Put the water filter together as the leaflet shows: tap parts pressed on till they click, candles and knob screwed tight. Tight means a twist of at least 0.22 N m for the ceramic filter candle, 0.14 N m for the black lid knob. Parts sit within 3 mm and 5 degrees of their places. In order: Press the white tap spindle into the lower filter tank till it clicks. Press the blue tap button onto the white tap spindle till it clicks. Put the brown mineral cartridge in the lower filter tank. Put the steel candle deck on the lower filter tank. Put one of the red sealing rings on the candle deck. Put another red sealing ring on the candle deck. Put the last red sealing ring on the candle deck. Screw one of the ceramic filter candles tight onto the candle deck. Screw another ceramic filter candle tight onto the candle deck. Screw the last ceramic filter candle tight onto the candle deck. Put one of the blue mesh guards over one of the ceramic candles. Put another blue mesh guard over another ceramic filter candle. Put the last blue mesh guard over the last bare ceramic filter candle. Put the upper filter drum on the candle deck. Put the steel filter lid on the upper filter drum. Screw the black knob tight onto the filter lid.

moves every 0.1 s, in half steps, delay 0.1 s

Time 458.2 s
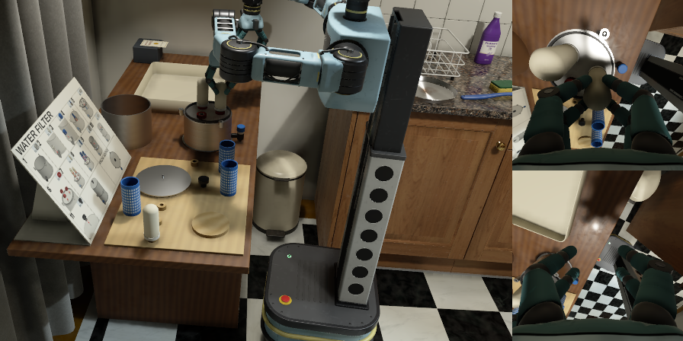C533 R514660697500600499593500537055t518464631i519536631m481536631r481464631e576619740 L491671635500600501600500502013t519513630i519485630m481484630r481515631e504618559

L500500497500654500500i501513495m501515494r501484493
L501500498500654500500i501513495m501515494r501484493
L501502498502646501500t499494498i501510496m501511496r501488495
L501502498502606501500t500498500i500503499m500504499r500496499
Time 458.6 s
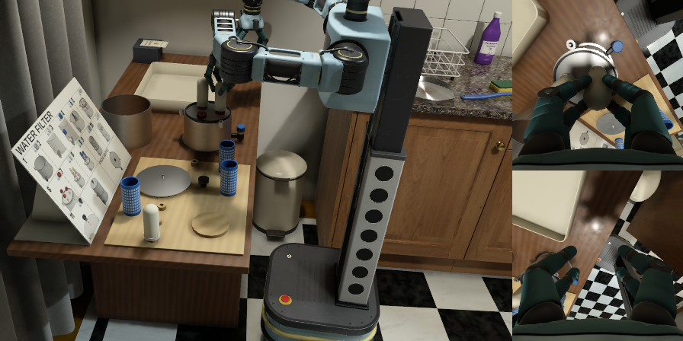C533 R514660697500600499593500537055t518464631i519536631m481536631r481464631e576619740 L491671635500600500565500424013t519513630i519485630m481484630r481515630e504618559

L501500498500560500500t500501500i500499500m500499500r500501500
Lt500503500i500497500m500497500r500503500
Lt500505500i500495500m500495500r500505500
Lt499510500i500491500m500491500r500507500
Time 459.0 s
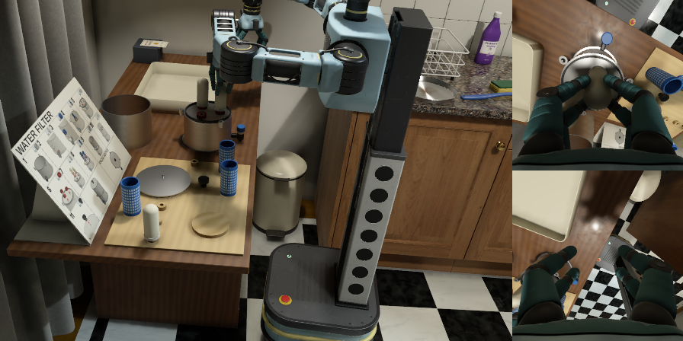C533 R514660697500600499593500537055t518464631i519536631m481536631r481464631e576619740 L491671635500600500534500406016t520515630i519483630m481483630r481518631e504619559

L501500496t499510500i500490500m500491500r500508500
Li500496501m500496501r500505500
L503500497502492501500t499502501m500500501r500501501
L503500497502450501500t500499501
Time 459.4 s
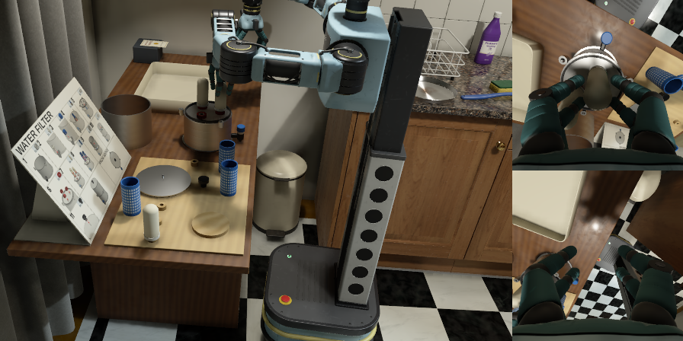C533 R514660697500600499593500537055t518464631i519536631m481536631r481464631e576619740 L491672634500600500534500406035t519526630i519475630m481475631r481525631e504619559

L503500497500404500500m500501500r500499500
L503498497500368500500t500499500
L501498498500354500500
L501498498500348500500
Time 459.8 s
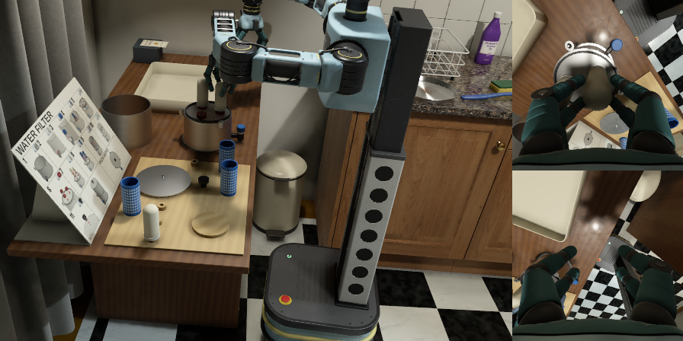C533 R514660697500600499593500537055t518464631i519536631m481536631r481464631e576619740 L491672634500600500577500436033t519524631i519476631m481476631r481524631e504619559

L501498498500346500500
L503498497501346498500
L503498497500346500500
L503498497500348500500
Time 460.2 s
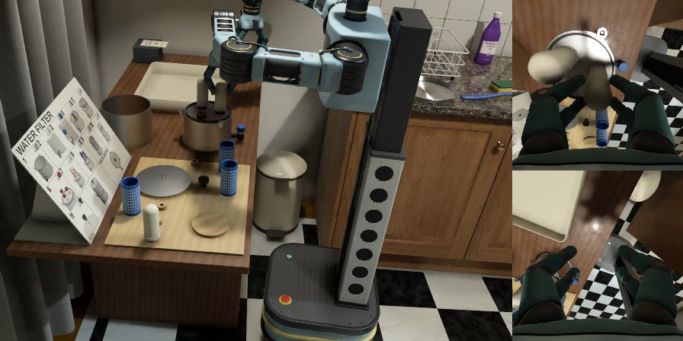C533 R514660697500600499593500537055t518464631i519536631m481536631r481464631e576619740 L491671635500600500598500517033t519524631i519476631m481476631r481524631e504618559

L503498497500348500500e500490503
L501498498500346500500
L501498498500346500500
L501498498500346500500
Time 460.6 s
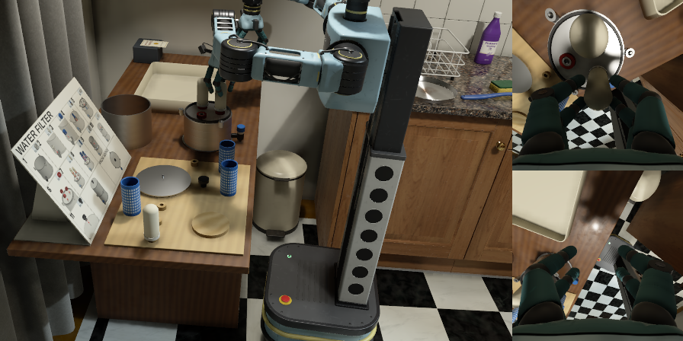C533 R514660697500600499593500537055t518464631i519536631m481536631r481464631e576619740 L491671635500600500550500587033t519524631i519476631m481476631r481524631e504617559

L503498497500346500500
L503498497500346500500
L503498497500346500500
L503498497500348500500
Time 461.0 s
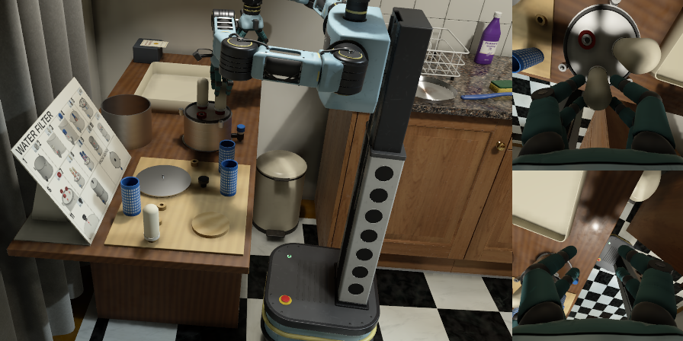C533 R514660697500600499593500537055t518464631i519536631m481536631r481464631e576619740 L491671635500600500465500594033t519524631i519476631m481476631r481524631e504617559

L501498498500348500500
L501498498500346500500
L501498498500346500500
L503498497501346498500
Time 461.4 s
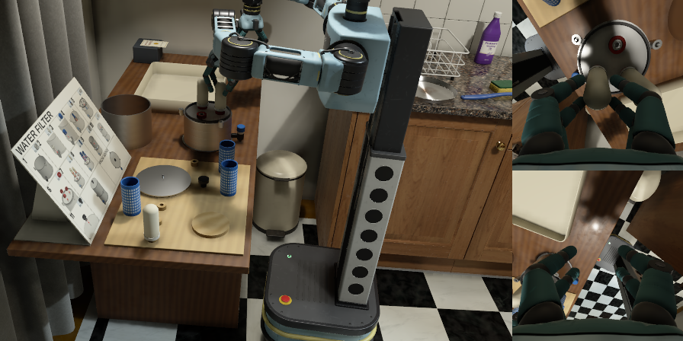C533 R514660697500600499593500537055t518464631i519536631m481536631r481464631e576619740 L491671635500600500406500533033t519524631i519476631m481476631r481524631e504616559

L503498497501354498500t500495500i500505500m500505500r500495500
L503500497501396498500
L501500498500442500500t500495500i500505500m500505500
Lt500495500i500505500m500505500r500495500
